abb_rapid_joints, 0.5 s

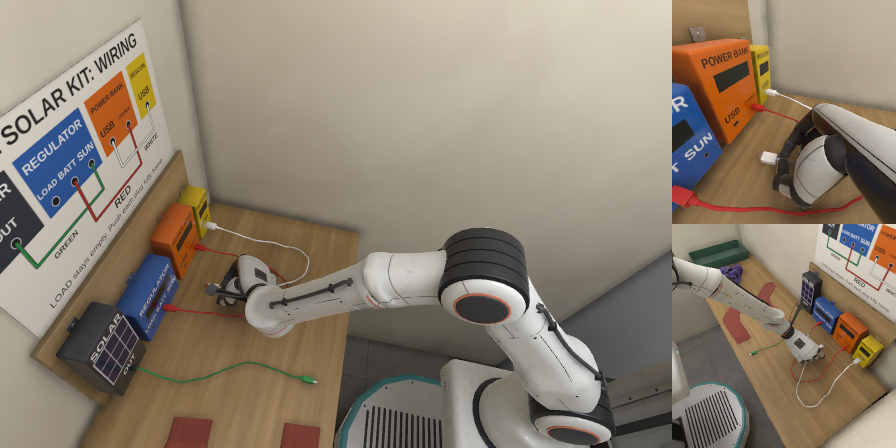R joints 7 42 101 -102 37 163, 762 -199 35, 54 2 -84, 4 -100 1, 0, tips 25 54 155, 27 74 157, 10 64 89, -14 60 80, -31 59 73. Torso joints 541. Camera 530 238 892, -2 -66 -75, -97 -15 16
MoveAbsJ [7.5,42.0,101.1,-101.6,36.8,163.4], vmax, fine, tool0;
g_MoveTo 0.0;
Set_thumb [24.5,54.3,154.5];
Set_index [26.8,74.1,156.8];
Set_middle [9.6,63.6,89.2];
Set_ring [-14.0,60.3,80.1];
Set_little [-30.9,59.0,72.6];
Set_torso [541.4];

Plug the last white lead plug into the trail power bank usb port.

MoveAbsJ [8.9,40.0,97.4,-93.8,36.5,154.0], vmax, fine, tool0;
g_MoveTo 0.5;
Set_thumb [24.6,60.3,152.6];
Set_index [27.7,68.5,154.3];
Set_middle [9.5,63.6,89.3];
Set_ring [-14.8,61.3,79.0];
Set_little [-30.3,58.8,73.0];
